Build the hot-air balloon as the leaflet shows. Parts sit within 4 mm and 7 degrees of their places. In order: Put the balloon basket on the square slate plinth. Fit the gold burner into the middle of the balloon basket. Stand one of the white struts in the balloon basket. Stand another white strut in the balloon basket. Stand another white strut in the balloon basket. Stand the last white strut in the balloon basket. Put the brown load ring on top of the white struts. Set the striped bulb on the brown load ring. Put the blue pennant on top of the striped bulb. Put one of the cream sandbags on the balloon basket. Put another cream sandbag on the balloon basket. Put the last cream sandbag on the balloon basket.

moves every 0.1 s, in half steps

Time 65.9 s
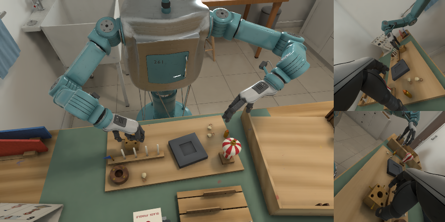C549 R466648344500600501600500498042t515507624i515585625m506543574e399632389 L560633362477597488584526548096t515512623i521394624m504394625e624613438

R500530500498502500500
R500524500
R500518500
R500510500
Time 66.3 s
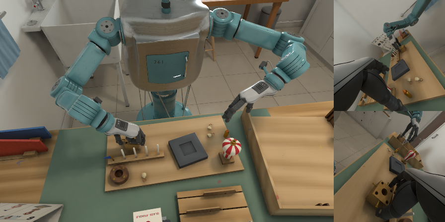C549 R466654344500600500600500497042t515507624i515585625m506543574e399634391 L560633362477597488584526548096t515512623i521394624m504394625e624613438

R500504500
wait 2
Rt500505500i500495500
hold
Ri500495500
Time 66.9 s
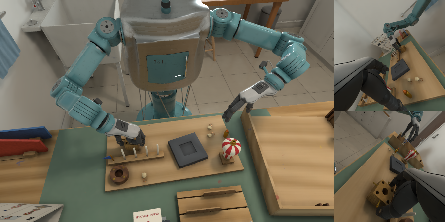C549 R466655344500600500600500497038t515510624i515583625m506543574e399634391 L560633362477597488584526548096t515512623i521394624m504394625e624613438

Rt500504500i500495500
Ri500495500
Rt500503500i500495500
Rt500504500i500495500
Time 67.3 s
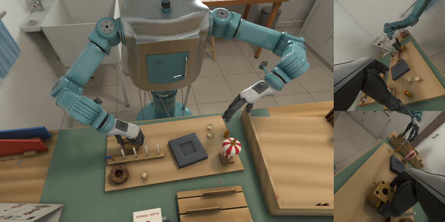C549 R466655344500600500600500497030t515514624i515576625m506543574e399634391 L560633362477597488584526548096t515512623i521394624m504394625e624613438

Rt500504500i500495500
hold
Rt501511499i501489498m500500498
Rt501519497i502481496m500500497
Rt502521496i503480495m500500497
R500488500500498500500t502523495i503478494m500500497
